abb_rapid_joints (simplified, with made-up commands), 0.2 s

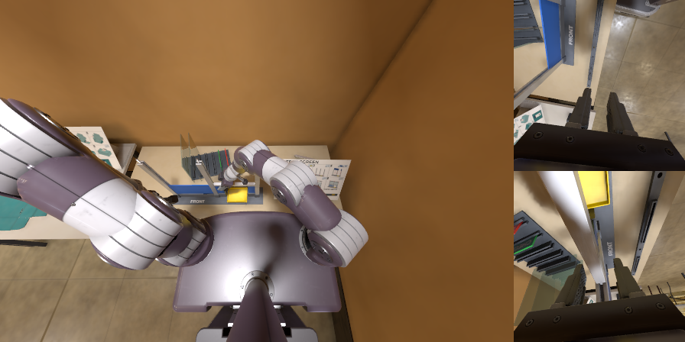R joints -40 75 24 60 -89 -23 43, 394 203 946, 0 51 -86, -100 0 0, 46. L joints 54 -5 38 138 64 -6 -28, 172 384 1190, 3 22 -98, -100 -1 -4, 28. Torso joints 976. Base. Head 0 62. Camera 6 3 1833, 47 0 -88, 0 -100 0
T_ROB_R: MoveAbsJ [-39.7,75.3,24.1,59.9,-89.5,-23.1,43.2], v10, fine, tool0;
T_ROB_R: g_MoveTo 46.4;
T_ROB_L: MoveAbsJ [54.4,-4.8,38.1,138.1,63.9,-6.4,-27.8], v10, fine, tool0;
T_ROB_L: g_MoveTo 28.0;
Set_torso [976.4];
Set_base [0.0,0.0,0.0];
Set_head [-0.1,61.9];

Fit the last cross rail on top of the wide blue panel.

T_ROB_R: MoveAbsJ [-39.7,74.2,24.2,60.9,-89.6,-23.1,43.4], v30, fine, tool0;
T_ROB_L: MoveAbsJ [54.4,-4.9,38.2,138.1,63.9,-6.4,-27.8], v10, fine, tool0;
Set_head [0.0,61.8];
